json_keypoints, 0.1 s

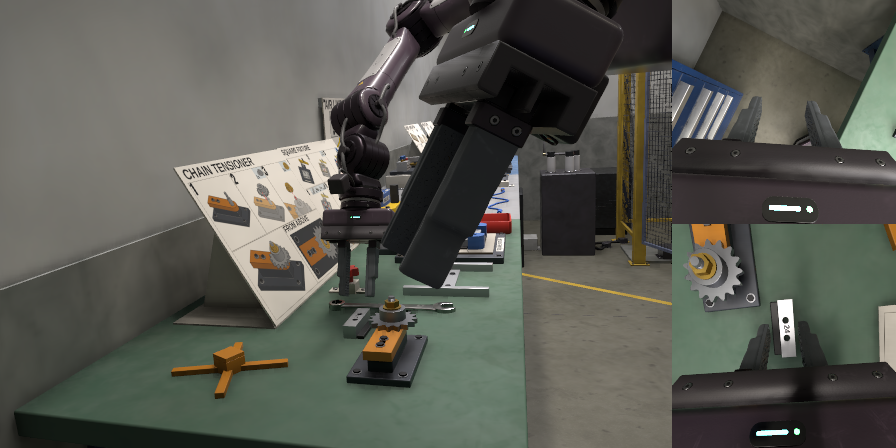R 400 -183 64, 15 35 -93, 92 -40 0, 30. L 412 351 253, 50 0 -87, 0 -100 0, 48. Base. Camera 468 627 319, -5 -98 -18, -99 7 -8
{"right": {"points": [381.8, -224.5, 175.1, 376.7, -173.0, 64.0, 422.9, -192.9, 64.0]}, "left": {"points": [352.8, 351.0, 356.8, 412.3, 316.6, 252.7, 412.4, 384.6, 252.6]}, "base": [0.0, 0.0, 0.000]}

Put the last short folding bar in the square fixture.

{"right": {"points": [382.8, -224.2, 172.1, 377.6, -172.7, 60.9, 423.9, -192.6, 60.9]}, "left": {"points": [352.8, 351.3, 356.8, 412.3, 316.8, 252.7, 412.4, 384.8, 252.5]}, "base": [-0.1, 0.1, 0.000]}
